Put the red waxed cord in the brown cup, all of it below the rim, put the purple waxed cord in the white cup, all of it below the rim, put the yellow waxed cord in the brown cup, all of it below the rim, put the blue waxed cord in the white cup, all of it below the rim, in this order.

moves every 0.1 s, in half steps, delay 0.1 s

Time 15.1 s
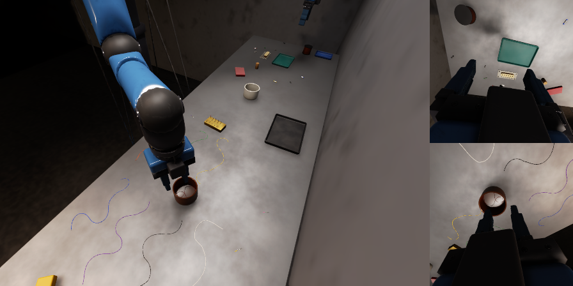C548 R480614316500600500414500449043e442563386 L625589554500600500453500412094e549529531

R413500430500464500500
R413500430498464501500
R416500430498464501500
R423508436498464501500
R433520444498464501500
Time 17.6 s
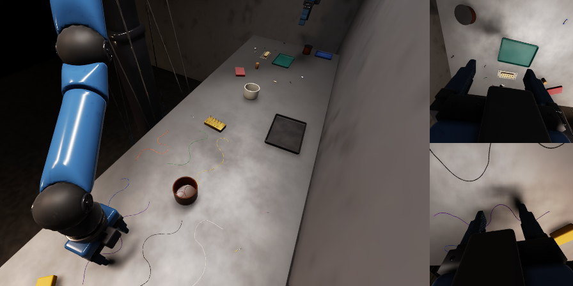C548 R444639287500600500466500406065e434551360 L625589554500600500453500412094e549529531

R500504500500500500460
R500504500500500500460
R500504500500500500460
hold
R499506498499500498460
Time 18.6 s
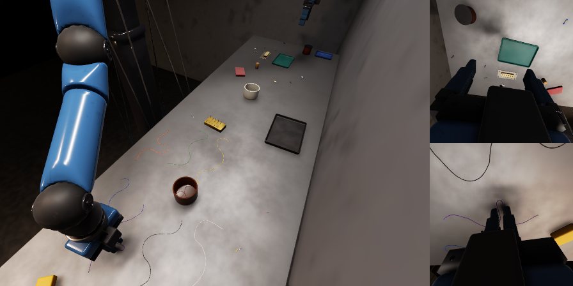C548 R444639287500600500466500406005e434551360 L625589554500600500453500412094e549529531

hold
hold
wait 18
R497492497
R499478498
R500458497
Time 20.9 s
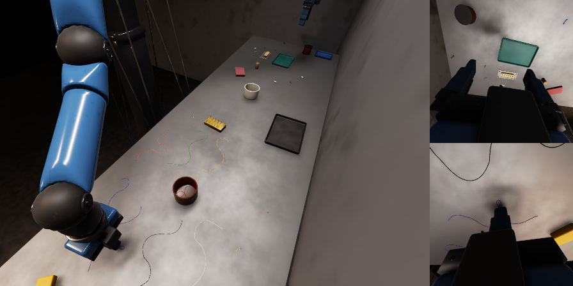C548 R444638287500600500466500406000e434551361 L625589554500600500453500412094e549529531

R502440499
R501420502
R500406503
R504400507
R509400514500500500500
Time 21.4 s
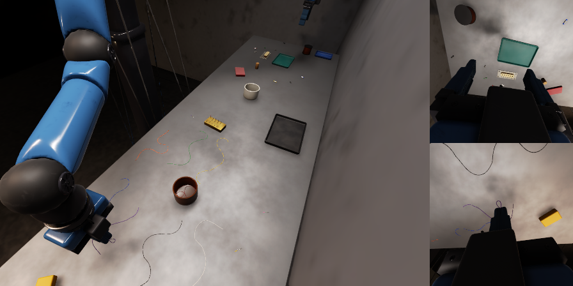C548 R444623286500600500466500406000e433555366 L625589554500600500453500412094e549529531

R518408524497500500500
R525420536496500498500
R535434551493500498500
R545450564493500498500
R553468576492500496500
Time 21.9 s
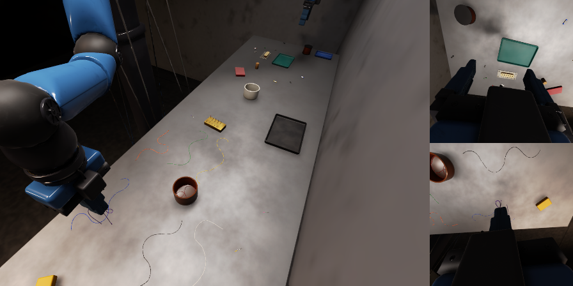C548 R450597295501600495466496406000e434559373 L625589554500600500453500412094e549529531

R558482582491500495500
R559492586492498494500
R560498588495498494500
R563500588496500495500
R563500588498500494500
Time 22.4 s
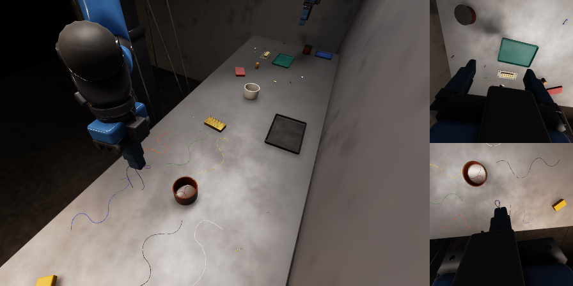C548 R465592317505599487466490406000e435566393 L625589554500600500453500412094e549529531

R561502589499500493500
R561502589502500493500
R563500588503500495500
R563500588503500495500
R564502590505498493500
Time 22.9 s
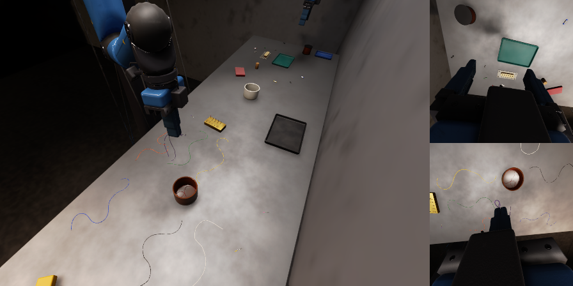C548 R482592341510599486465490407000e432568406 L625589554500600500453500412094e549529531

R564500590505498493500
R563500591506500495500
R564500590506500495500
R564502590506498495500
R564502590507498496500
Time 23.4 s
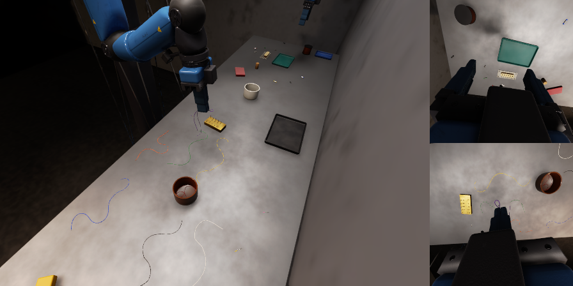C548 R499592366514598490466495406000e430568411 L625589554500600500453500412094e549529531

R564500590509500498500
R564498590509500498500
R564500590
R564500590507500499500
R563500591507500502500
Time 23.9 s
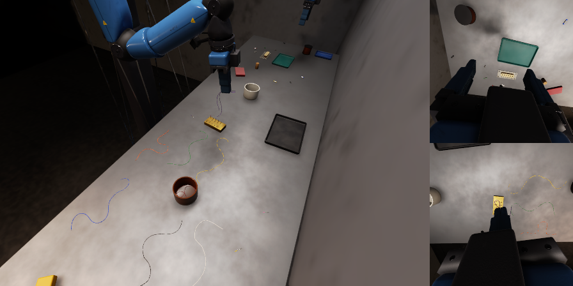C548 R515592388516599495466500406000e437568411 L625589554500600500453500412094e549529531

R563500591507498502500
R563500588505498503500
R563500588504500505500
R563500588504500507500
R563500588503500510500
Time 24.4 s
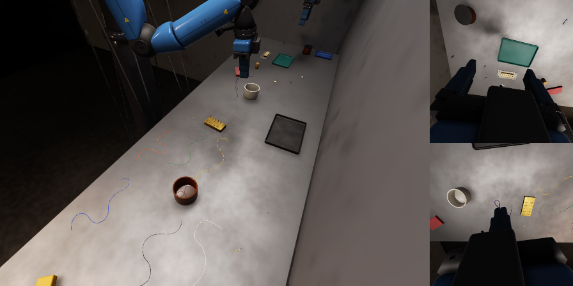C548 R533592414513599499466503406000e452565414 L625589554500600500453500412094e549529531

R560498585503500510500
R555498579502500509500
R548498570499500508500
R539498559501500507500
R529498544501500504500
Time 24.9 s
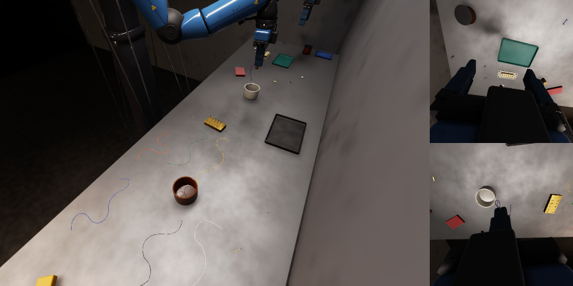C548 R548592436503600500466501406000e471556422 L625589554500600500453500412094e549529531

R521498532500500503500
R513500518
R506500508
R503498503
hold
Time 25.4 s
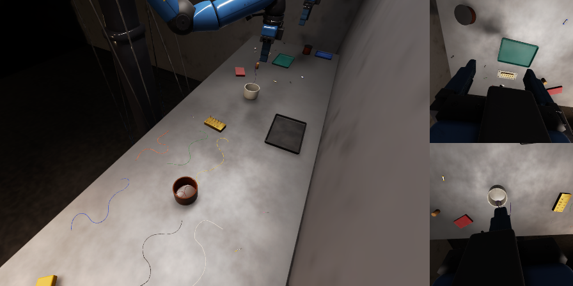C548 R553592444500600500466500406000e478552426 L625589554500600500453500412094e549529531

hold
R500500500
hold
hold
hold
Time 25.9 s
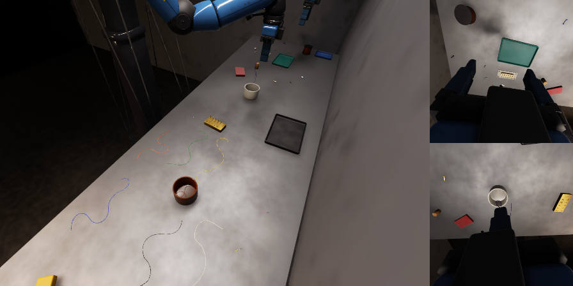C548 R554592444500600500466500406000e478552426 L625589554500600500453500412094e549529531

hold
hold
hold
hold
hold
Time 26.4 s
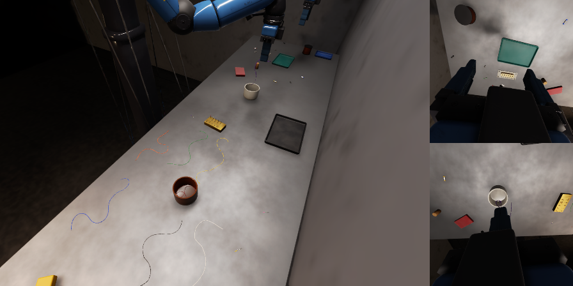C548 R554592444500600500466500406000e478552426 L625589554500600500453500412094e549529531

hold
hold
hold
hold
hold
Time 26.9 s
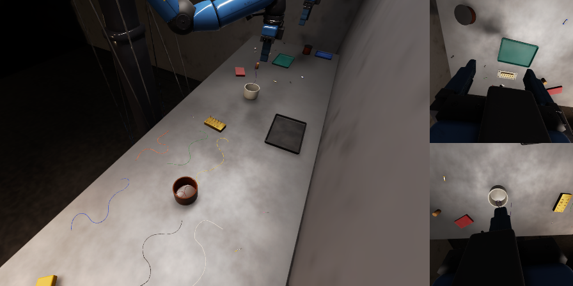C548 R554592444500600500466500406000e478552426 L625589554500600500453500412094e549529531

hold
hold
hold
hold
hold
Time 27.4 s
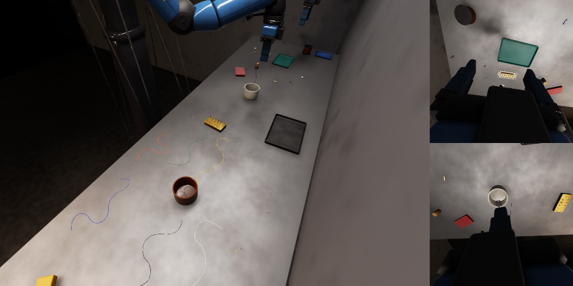C548 R554592444500600500466500406000e478552426 L625589554500600500453500412094e549529531

hold
R498510501
R499524506
R500540513
R504550523
R504554533
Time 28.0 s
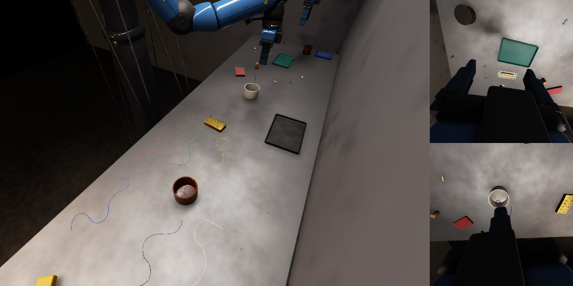C548 R554596445500600500466500406000e477552426 L625589554500600500453500412094e549529531

R505554537
R499556527
R492560512
R482560497
R473556486
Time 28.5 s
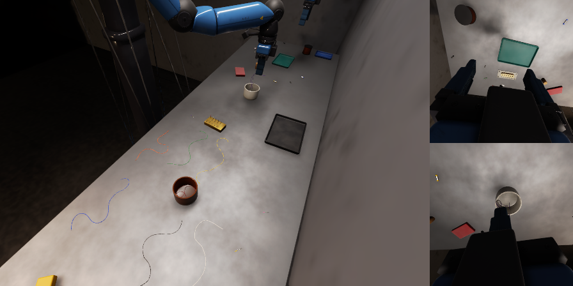C548 R554613453500600499466499406000e477551429 L625589554500600500453500412094e549529531

R476556484
R485560489
R493562495
R497558500
R501542502
